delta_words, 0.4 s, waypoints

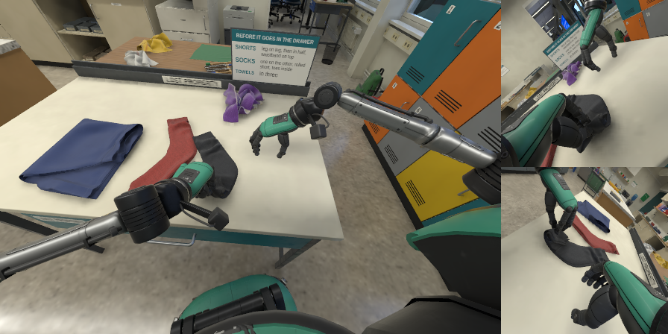R 77 377 354, 1 100 0, -98 1 19, 54, tips 15 12 125, 21 81 125, 4 81 125, -13 82 122, -27 83 110. L -88 400 234, 6 97 22, -22 23 -95, 0, tips 15 -39 124, 21 -53 127, 3 -48 126, -12 -47 121, -28 -49 109. Base. Head -17 41. Camera 1227, 5 79 62, 100 -6 0

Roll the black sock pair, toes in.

R close 1m500500500l500500500 L right 3 up 1 near 4 tipnear 2 tipleft 1t505463480i497525488m503512493r500500500l500500500
